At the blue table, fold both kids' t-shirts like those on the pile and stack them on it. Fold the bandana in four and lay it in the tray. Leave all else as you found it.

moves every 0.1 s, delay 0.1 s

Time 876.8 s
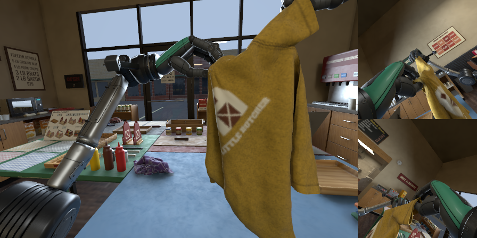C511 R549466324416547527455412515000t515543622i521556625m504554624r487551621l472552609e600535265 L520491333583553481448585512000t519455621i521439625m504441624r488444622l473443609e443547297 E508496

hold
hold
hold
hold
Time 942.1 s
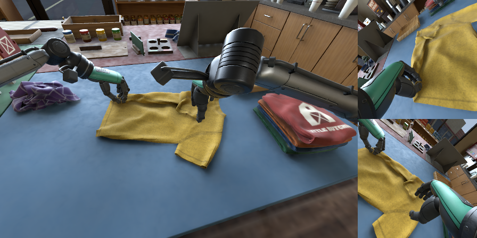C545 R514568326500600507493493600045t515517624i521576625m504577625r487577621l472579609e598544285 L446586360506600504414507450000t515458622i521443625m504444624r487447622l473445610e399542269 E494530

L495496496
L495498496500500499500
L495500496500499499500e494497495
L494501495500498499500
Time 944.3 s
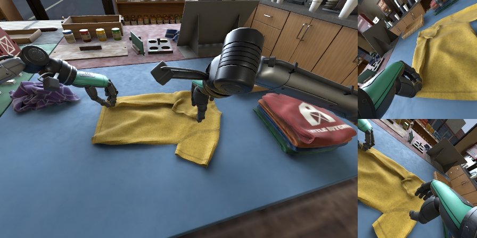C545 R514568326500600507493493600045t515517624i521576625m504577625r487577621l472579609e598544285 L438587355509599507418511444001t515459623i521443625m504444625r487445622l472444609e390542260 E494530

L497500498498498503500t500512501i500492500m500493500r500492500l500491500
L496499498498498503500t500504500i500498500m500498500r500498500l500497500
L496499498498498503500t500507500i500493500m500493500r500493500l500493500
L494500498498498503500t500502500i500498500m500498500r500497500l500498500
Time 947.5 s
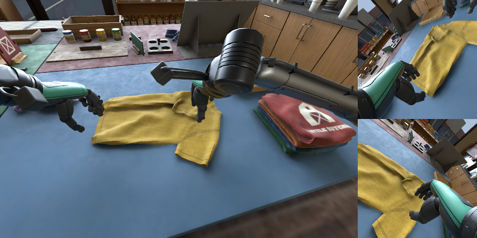C545 R514569326500600507493493600045t515517624i521576625m504577625r487577621l472579609e598544285 L441572321503600507460507409046t515483624i521423625m504423625r487423622l472421609e375533231 E494530

R499500500 L500500500
R498500500 L499500500 B500498500
R497500499 L497500500 B500496501
R497499499 L496500500 B500495501
R496499499 L495499500 B500493501
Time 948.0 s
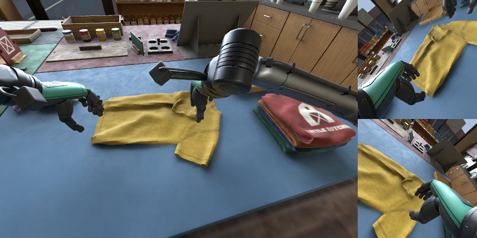C545 R513569326500600507493493600045t515517624i521576625m504577625r487577621l472579609e597545285 L441572321503600507460507409046t515483624i521423625m504423625r487423622l472421609e375533230 E494530

R493500499 L493499500500501500500 B500491502
R492500498500501500500 L492500500 B501490503
R491500498 L491500499 B501489503
R489500498 L490500499 B500487503
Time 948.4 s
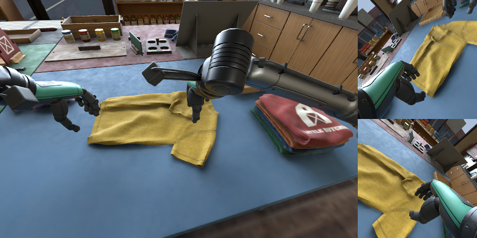C545 R510568326500600507494493600045t515517624i521576625m504577625r487577621l472579609e594545288 L437572321503600507459507409046t515483624i521423625m504423625r487423622l472421609e375533228 E494530

R489500498 L489500500 B500486503
R489499497500501500500 L489499499500501500500 B500485503
R488499498 L488499500 B500484503
R487499499 L487500500500501500500 B500484503
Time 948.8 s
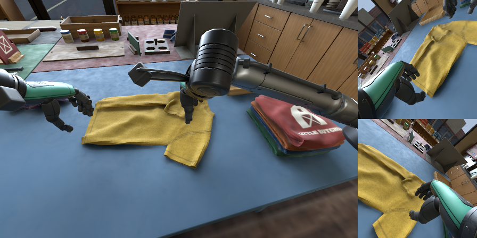C545 R505569325500600507495493600045t515517624i521576625m504577625r487577621l472579609e590545290 L433572321503600506458507409046t515483624i521423625m504423625r487423622l472421609e374533226 E494530

R487499498 L487499500 B501484503
R487500498500501500500 L487499500500501500500 B501483504
R487500498e488497506 L486499500 B501483504
R488500498500501500500 L487500500 B500484504
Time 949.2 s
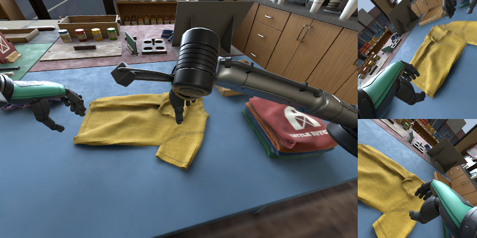C545 R500568324500600507496493600045t515517624i521576625m504577625r487577621l472579609e584545292 L428572321504600506457507410046t515483624i521423625m504423625r487423622l472421609e373533223 E494530

R488499497 L488500499500501501500 B500484503
R487500497 L488500499 B500485503
R489500499500501501500 L489499500500501500500 B500486503
R490500499 L489500501 B500487503
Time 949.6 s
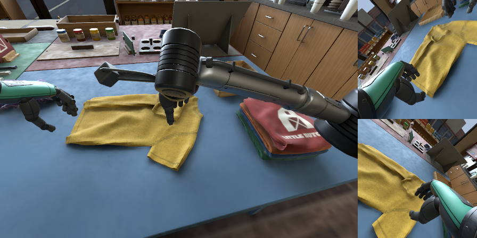C545 R494568323500600507496493600045t515517624i521576625m504577625r487577621l472579609e578545295 L422572320503600506456507410046t515483624i521423625m504423625r487423622l472421609e373533220 E494530

R490499498 L490500500 B501488503
R492499499 L492500500 B501489502
R492500499 L493500500 B500490502
R494500499 L494500500 B500492502
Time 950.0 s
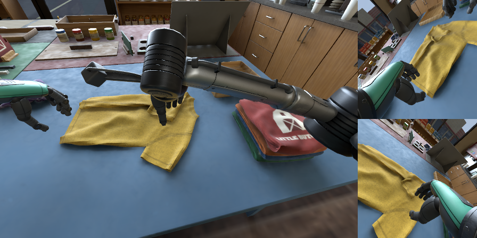C545 R490568323500600507498493600045t515517624i521576625m504577625r487577621l472579609e574545296 L418572320503600506455507411046t515483624i521423625m504423625r487423622l472421609e373533219 E494530

R495499499500501500500 L495499499500501500500 B500494501
L496499500 B500496501
R498500500 L498500500
hold
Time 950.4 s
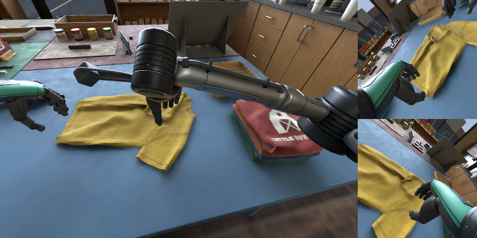C545 R488568323500600507498493600045t515517624i521576625m504577625r487577621l472579609e572545296 L416572320503600506455507411046t515483624i521423625m504423625r487423622l472421609e373533218 E494530

hold
hold
hold
R501502492500498500500e505495500 L500502499
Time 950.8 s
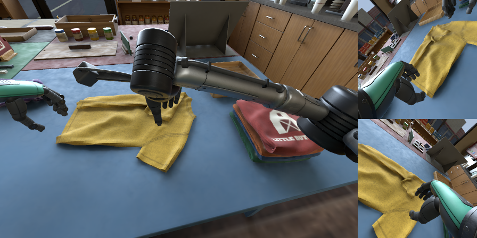C545 R488568323500600507498493600045t515517624i521576625m504577625r487577621l472579609e572545296 L416572320503600506455507411046t515483624i521423625m504423625r487423622l472421609e373533218 E494530

R502504484500495500500e510491499 L499504499
R504506477500493500500e512495497 L499506498
R505507473500492500500e512501496 L499507497
R505510471500492500500 L500509496
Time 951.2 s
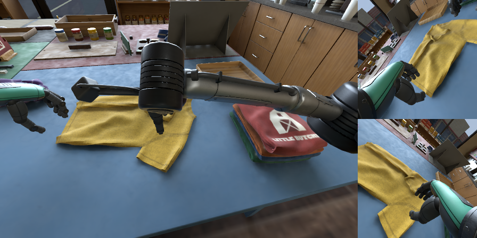C545 R489571315499600507491493599045t515517624i521576625m504577625r487577621l472579609e575543296 L416575320503600506455507411046t515483624i521423625m504423625r487423622l472421609e373533217 E494530

R505511471500491500500 L499511496
R504511475500492500500 L499512497
R503512479500494500500 L499512497
R502513484500495500500 L499511496
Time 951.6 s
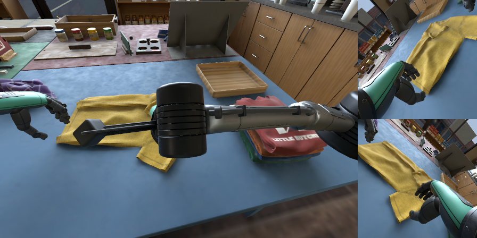C545 R491575304498600507479492598045t515517624i521576625m504577625r487577621l472579609e580545294 L415579319503600506455507411046t515483624i521423625m504423625r487423622l472421609e373533216 E494530

R502515488499496499500 L498512496
R502517490499497499500 L498511497
R501517491500497500500 L498510497
R501517492500497500500e506505497 L499509497
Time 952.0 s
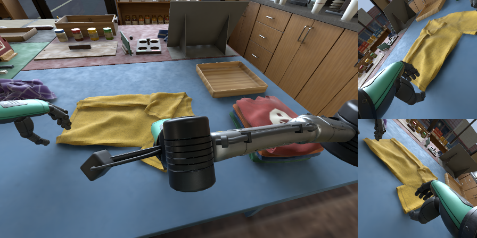C545 R492582299498600507474493596045t515517624i521576625m504577625r487577621l472579609e582549292 L414584317503600506455507411046t515483624i521423625m504423625r487423622l472421609e373533214 E494530

R501516493500498500500e505504497 L499508497
R501513496500499500500e504504497 L499506498
R501510497500499500500e503504498 L499504498
R501506498 L500503499
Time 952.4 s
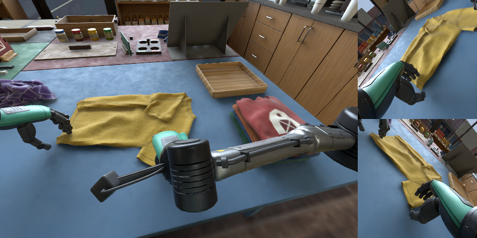C545 R492588297498600507471493595045t515517624i521576625m504577625r487577621l472579609e584551291 L414588316503600506455507411046t515483624i521423625m504423625r487423622l472421609e373534213 E494530

hold
hold
hold
R500502500 L500501499
R500504500 L500504500
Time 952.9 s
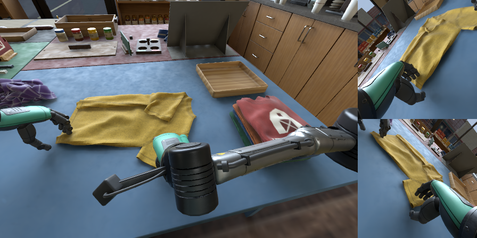C545 R493589296498600507471493595045t515517624i521576625m504577625r487577621l472579609e584551291 L414588316503600506455507411046t515483624i521423625m504423625r487423622l472421609e373534213 E494530

R500505500 L500505500
R500504500 L500504500
R500503500 L500502500
hold
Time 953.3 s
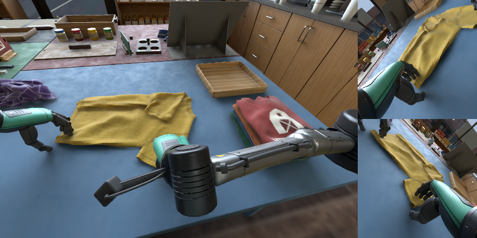C545 R493591296498600507471493595045t514517624i521576625m504577625r487577621l472579609e584552291 L414590316503600506455507411045t515483624i521423625m504423625r487423622l472421609e373534213 E494530

Rt501500501
hold
Rt501502501i500498500m500497500r500497500l500498500 Lt500498500i500502500m500502500r500502500l500502500
R500503501t501504500m500499500r500494500l500494500 L500502501i500501500m500501500r500505500l500505500
R499503502t501510498i500495499m500497499r500494500 L500503502t501492500i500503500m500502500
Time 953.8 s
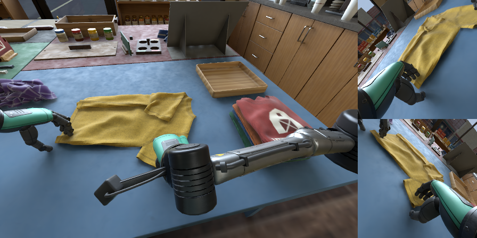C545 R493590296498600506471493595043t514518625i521576625m504576625r487576622l472578609e584552291 L414590316503600506455507411045t515483624i521423625m504424625r487423622l472422609e373534214 E494530

R499503503t502516497i500492499m500496499r500495500l500495500 L501503502t501486498i500506499m500503499r500504500l500504500
R499503504t501514497 L501503503
R499502503t501512498i500494499m500496500r500497500l500497500 Lt501485497i500507499m500505499r500503500l500503500
R499501502t501509498i499494499m500495500r500496500l500496500 L501501502t501488498i500507500m500505500r500504500l500504500
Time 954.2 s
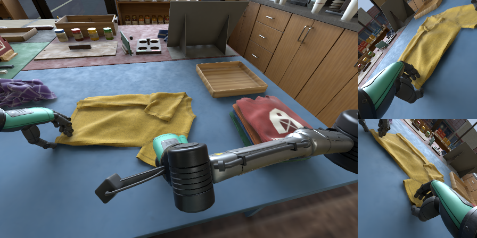C545 R492591297498600506471493595023t516531622i521568624m504572624r487570621l472572609e584552291 L414590317503600506455507411029t516472623i521429624m504427624r487428622l472426609e373534214 E494530

R499500502t501508499i499494499 L501501502i499506500m500505500
Rt500506499i500495500m500495500r500496500l500496500 Lt500494499i500506499m500504500r500504500l501504500
R500500502t500504499i500496499r500496500l500496500 L501501501t500495499i500506499m500505500r500505500l501505500
R499500502t500504499i500496499m500496499r500496500l500496500 L501501501t500495499i500506499
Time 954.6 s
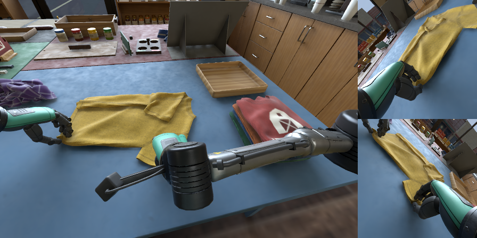C545 R492591298498600507471493595009t517540621i521562624m504566624r487565622l472567610e584552291 L415590318503600506455507411013t516462621i521435624m504433624r487433622l472431610e373534215 E494530

R499500502t500504499i500496499m500496499r500496500l500496500 L501501502i500505499m500504499r500504500l500504500
R500500502 Lt500496499i500505499m500504499r500503500l500503500
R500500502i500497500r500498500 L501501501r500503500l500503500
R499499502t500503500i500497500m500498501r500498500l500498500 L501500501
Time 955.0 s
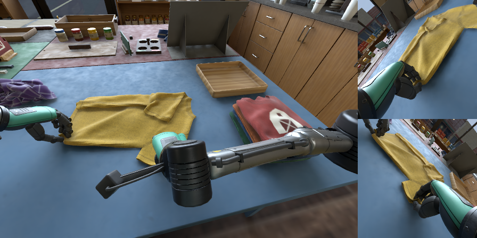C545 R492591299498600507471493595002t517543620i521559623m504562623r487561622l472563610e584552291 L415590318503600506455507411003t517457620i521440623m504438624r487438622l473436610e373534216 E494530

Ri500497500 L500500501t500497500i500503500m500502500r500502500l500502500
R500500500t500504499i500496499m500498500r500498500l500498500 Li500503500r500502500l500502500
Rt500505499i500495499m500497500r500497500l501497500 Lt500497499i500504500m500502500r500502500
Rt500505498m500497499 L500501500t500496498i499504499m500503500r500503500l500502500
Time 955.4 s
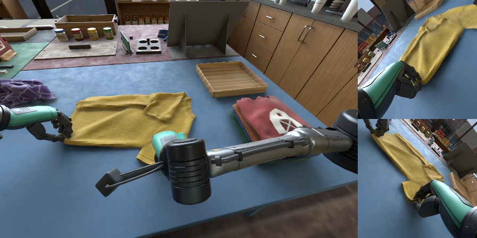C545 R492591299498600507471493595001t516543621i521558624m504560624r487559622l472561610e584552291 L415590319503600506455507411001t516456621i521441624m504440624r487440622l473439610e373535216 E494530

Rt500506498i500494499r500498500 Lt500495498i499505499l500502500
Rm500498500r500498500l500498500
Ri499494498 Lm500502500r500501500l500502500
Rt501507498i499493498m500498500r500498500 Lt501494499i500505499r500501500
Rl500499500 Lt501494498
Rl500499500 Lt501493498i500506498m501502499r500501500l500501500
Rt501508497i500492497m500498499r500498500l500498500 Lm501503499r500502500l500502500
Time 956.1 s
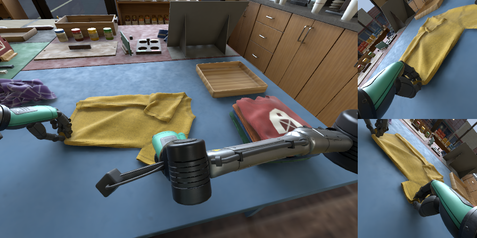C545 R492591299498600507471493595000t515544621i521557625m504557624r487555622l473557610e584552291 L415590319503600506455507411000t516456621i521442624m504443624r487444622l472442610e373535216 E494530

hold
hold
Lt501493497i500507498
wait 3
R500497501 L500499499t500492497
R500493501 L500496499
R500489502 L500493499r500501500
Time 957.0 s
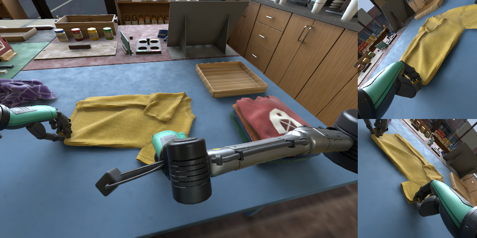C545 R492590299498600507471493595000t515544621i521557625m504556624r487553622l473555610e584552291 L415589319503600506455507411000t516456621i521442624m505444624r487446622l472444610e373534216 E494530

R499488501 L500491499
R499489501 L500492499m500502500l500501500
R500491501 L500494499
L500496500
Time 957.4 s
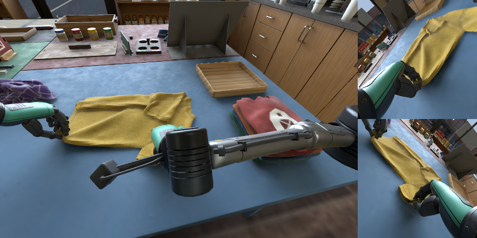C545 R492586300498600507471493595000t515544621i521557625m504556624r487553622l473555610e583550291 L415586318503600506455507411000t516456621i521442625m505444624r487446622l472444610e373534216 E494530

Li499507498m500502499
R500500500
Lt501492497
Lm500502499
Li500508497
Lt501491497r500501500
hold
Lm500503499
Ll500501500
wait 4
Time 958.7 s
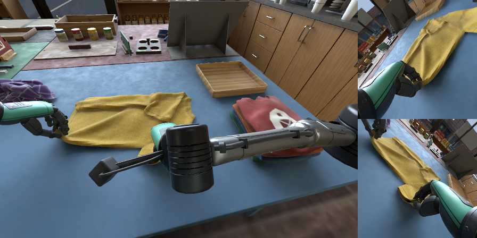C545 R492585300498600507471493595000t515544621i521557625m504556624r487553622l473555610e583550291 L415586318503600506455507411000t516456622i522443625m504445624r487447622l472446609e373534216 E494530

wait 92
R500494502 L500499500500499500500
R499488505 L500497500500497500500
R499483508499501500500e498489503 L500496501499496501500
R499481510499502500500 L500496502499495501500
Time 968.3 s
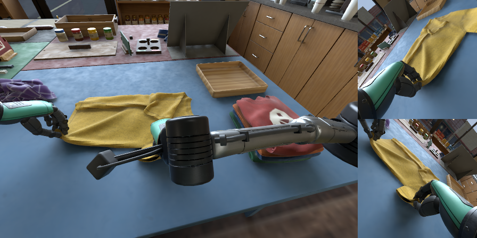C545 R491581302498600506471493596000t515544621i521557625m504556624r487553622l473555610e583548292 L415585318503600506458506410000t516456622i522443625m504445624r487447622l472446609e373534216 E494530

R499479513499502500500 L500495503499494500500
R498478515498502500500 L500495502499493500500
R498480517498502500500 L500494503499492501500
R498482517499502499500 L500495504499492501500
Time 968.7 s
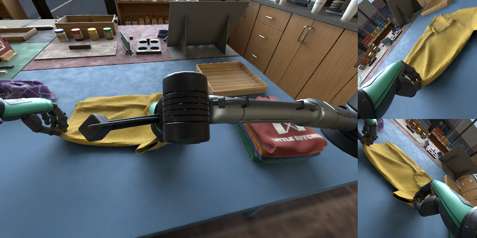C545 R491573307498600504474496596000t515544621i521557625m504556624r487553622l473555610e582545293 L415584319502600504466505406000t516456622i522443625m504445624r487447622l472446609e373534217 E494530

R498484518499503499500 L500496504498491501500
R498485521498503500500 L500496504498491501500
R498487524497504500500 L499496505498490501500
R498487526497504500500e492490504 L499496507497489501500
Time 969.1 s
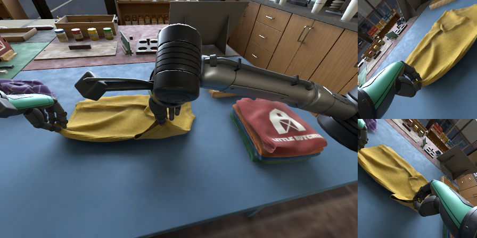C545 R490567316499600501478498597000t515544621i521557625m504556624r487553622l473555610e579542295 L415582321500600502478502402000t516456622i522443625m504445624r487447622l472446609e373534219 E494530

R497488527498504499500e491489504 L499496508497487501500
R497490529498505499500 L499496508497487501500
R497492529497505500500 L499496508497487500500
R497496528497504500500 L499498508497488500500
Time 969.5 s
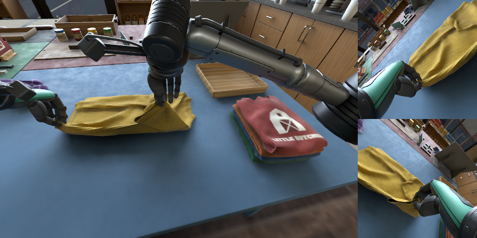C545 R488562328501600497485503599000t515544621i521557625m504556624r487553622l473555610e575538296 L414580324500600497497497400000t516456622i522443625m504445624r487447622l472446609e374534225 E494530

R497499528497504500500 L499500508497488500500
R497502527498505500500 L499501508497487500500
R497504528498505500500 L499501509496487500500e504498517
R497507528497504500500 L499501509497488500500
